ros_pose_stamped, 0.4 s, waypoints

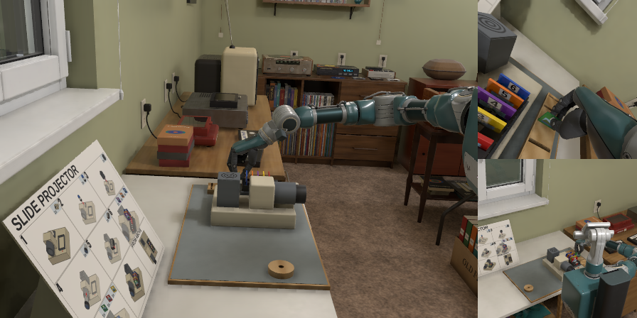R 652 -335 67, 15 2 -99, 98 16 15, 0, tips 15 40 124, 24 53 125, 6 53 124, -10 40 62, -21 40 55. Camera 460 1011 555, 14 -94 -31, -99 -16 4
pose: {position: {x: 0.6521, y: -0.3347, z: 0.0671}, orientation: {x: 0.647, y: 0.759, z: 0.057, w: 0.047}}
gripper: {position: 0.0000}
thumb: {thumb_x: 0.0151, thumb_y: 0.0397, thumb_z: 0.1235}
index: {index_x: 0.0237, index_y: 0.0526, index_z: 0.1252}
middle: {middle_x: 0.0059, middle_y: 0.0530, middle_z: 0.1244}
ring: {ring_x: -0.0100, ring_y: 0.0404, ring_z: 0.0619}
little: {little_x: -0.0206, little_y: 0.0396, little_z: 0.0553}

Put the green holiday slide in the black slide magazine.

pose: {position: {x: 0.6331, y: -0.3195, z: 0.1305}, orientation: {x: 0.646, y: 0.760, z: 0.047, w: 0.057}}
thumb: {thumb_x: 0.0171, thumb_y: 0.0551, thumb_z: 0.1176}
index: {index_x: 0.0216, index_y: 0.0438, index_z: 0.1220}
middle: {middle_x: 0.0055, middle_y: 0.0467, middle_z: 0.1211}
ring: {ring_x: -0.0099, ring_y: 0.0408, ring_z: 0.0576}
little: {little_x: -0.0206, little_y: 0.0398, little_z: 0.0529}
